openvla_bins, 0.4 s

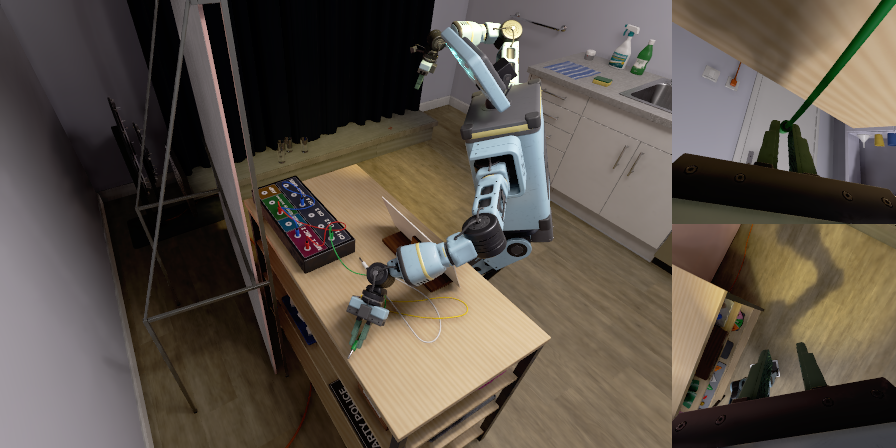R 387 -656 1839, -23 66 71, 36 -62 69, 33. L 59 345 1137, -36 93 -8, 88 31 -37, 13. Base. Camera 1086, 0 -75 -66

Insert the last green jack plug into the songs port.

128 128 128 128 128 128 75 106 64 143 163 87 78 0 128 128 128
